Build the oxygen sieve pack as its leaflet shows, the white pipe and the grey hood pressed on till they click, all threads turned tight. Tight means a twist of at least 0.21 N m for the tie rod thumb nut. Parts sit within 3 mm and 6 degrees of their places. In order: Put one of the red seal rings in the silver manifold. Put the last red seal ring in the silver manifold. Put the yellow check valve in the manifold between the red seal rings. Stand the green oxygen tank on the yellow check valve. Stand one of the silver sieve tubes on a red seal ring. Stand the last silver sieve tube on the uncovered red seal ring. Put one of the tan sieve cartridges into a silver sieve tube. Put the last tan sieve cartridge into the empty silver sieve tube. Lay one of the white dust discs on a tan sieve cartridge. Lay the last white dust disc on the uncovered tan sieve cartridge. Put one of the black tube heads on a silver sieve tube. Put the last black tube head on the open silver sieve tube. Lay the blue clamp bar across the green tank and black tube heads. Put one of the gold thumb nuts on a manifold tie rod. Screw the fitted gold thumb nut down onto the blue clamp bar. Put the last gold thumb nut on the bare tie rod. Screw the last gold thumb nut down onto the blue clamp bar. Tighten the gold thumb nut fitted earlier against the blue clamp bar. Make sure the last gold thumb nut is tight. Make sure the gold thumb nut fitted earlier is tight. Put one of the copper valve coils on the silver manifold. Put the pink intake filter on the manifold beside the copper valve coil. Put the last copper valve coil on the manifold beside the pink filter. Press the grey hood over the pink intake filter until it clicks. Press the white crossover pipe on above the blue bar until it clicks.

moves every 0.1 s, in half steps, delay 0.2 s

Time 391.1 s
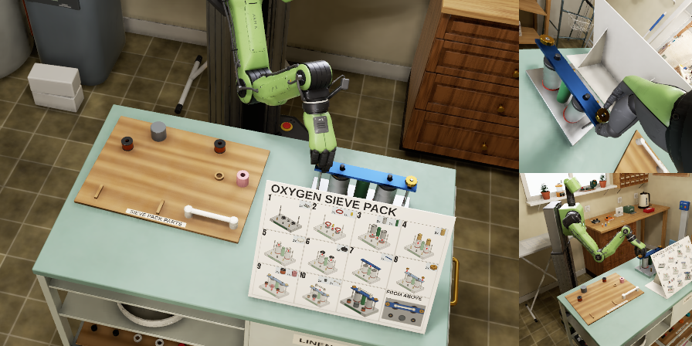C551 R551839531500600500520500402016t515525625i515567626m506544574r490540566e509839597

Rt502526492i504473490m500500497r500501498
Rt505540482i508460479m500500497r500500497
R499500502t505543479i509458476m500500497r500500497
Rt505544478i509457476m500500497r500500497
Rt505543479m500500497r500500497
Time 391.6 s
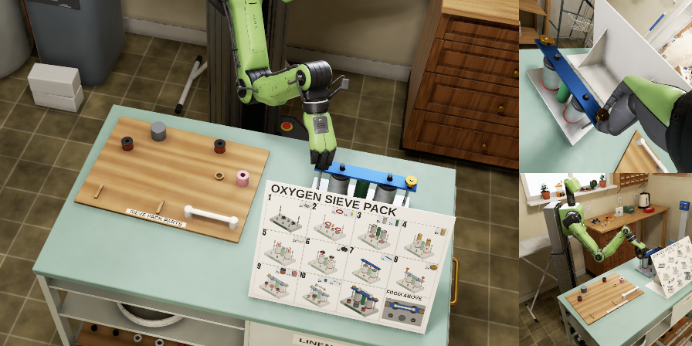C551 R551839531500600500520500402012t516527624i515564625m507544571r490540563e509839597

Rt504541480i509458477m500500497
Rt506538482i508460479m500500497r500501497
Rt507538482
Rt508538482
